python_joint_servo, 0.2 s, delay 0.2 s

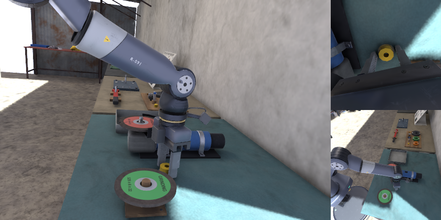R joints -23 58 56 0 66 -1, 600 233 18, 0 0 -100, 42 -91 0, 50. Torso joints 491. Camera 532 -298 320, 9 96 -27, 99 -6 10
arm.servo_j([-0.406, 1.004, 0.985, 0.000, 1.147, -0.025])
arm.gripper.move(0.050)
torso.move(0.491)

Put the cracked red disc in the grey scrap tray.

arm.servo_j([-0.407, 0.956, 0.965, 0.000, 1.214, -0.025])
